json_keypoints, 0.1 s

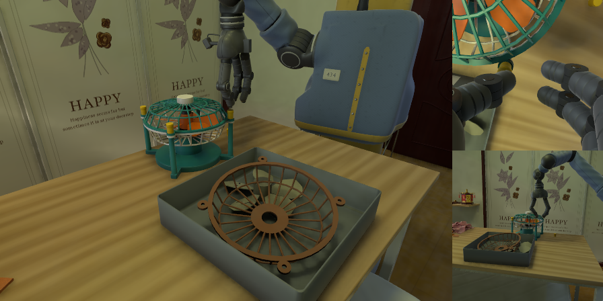R 641 -183 185, -8 -1 -100, -99 -7 8, 24, tips 0 -24 176, 15 23 178, -15 22 178. Base. Camera 1295 235 384, -75 -51 -43, -56 83 -1
{"arm": {"points": [650.8, -182.8, 304.3, 662.8, -181.8, 182.8, 618.7, -185.0, 186.6], "thumb": [0.0, -24.2, 176.2], "index": [15.2, 23.4, 178.0], "middle": [-15.2, 22.1, 177.6]}, "base": [0.0, 0.0, 0.000]}

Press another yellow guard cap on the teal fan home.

{"arm": {"points": [653.4, -180.8, 290.8, 665.2, -179.7, 169.3, 620.5, -183.0, 173.3], "thumb": [0.0, -24.3, 176.2], "index": [15.2, 23.9, 177.8], "middle": [-15.2, 21.7, 177.6]}, "base": [-0.1, 0.0, 0.000]}
